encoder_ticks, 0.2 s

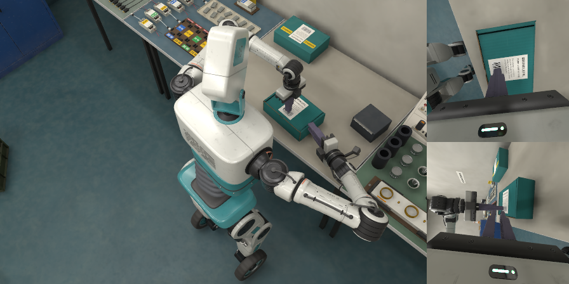R joints 98 74 -136 123 -152 -23 -55, 396 -109 155, 34 91 -24, -9 -23 -97, 13. L joints 94 21 -100 100 -88 81 -11, 426 48 98, 1 0 -100, 100 0 1, 0. Torso joints 382. Base. Camera -377 -614 1556, 27 44 -86, 77 -63 -9
3159,2891,506,3446,318,1782,1419,13,3114,2287,913,3185,1042,2971,1917,0,382,0,0,2048

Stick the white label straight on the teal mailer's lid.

3158,2891,506,3446,318,1782,1418,13,3100,2286,903,3190,1028,2960,1925,0,382,0,0,2048
